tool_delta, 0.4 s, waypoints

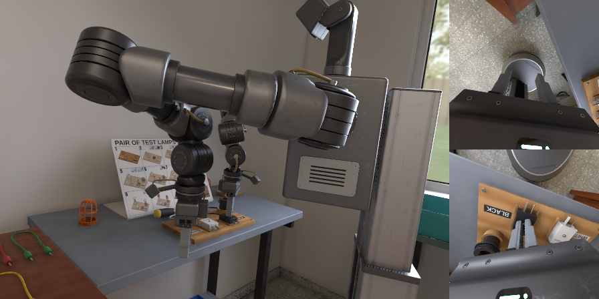R 49 352 1043, 0 100 0, -20 0 -98, 6. L -63 320 676, 0 100 0, -3 0 100, 50. Base. Camera 403, 1 12 99, 100 -9 0

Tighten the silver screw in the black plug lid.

R500500500500500569494 L500500500500500500500 B500500500
